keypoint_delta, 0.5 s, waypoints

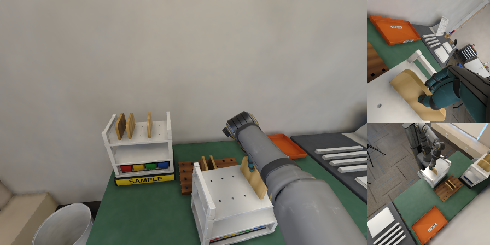R 246 402 359, -2 100 -5, 97 4 26, 8, tips 13 27 104, 18 48 105, 3 48 105. Base. Camera 1438, 0 52 86, 100 0 0

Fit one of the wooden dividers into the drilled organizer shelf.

R500505500494500499505500502t500497500i500502500m500502500 B500500500
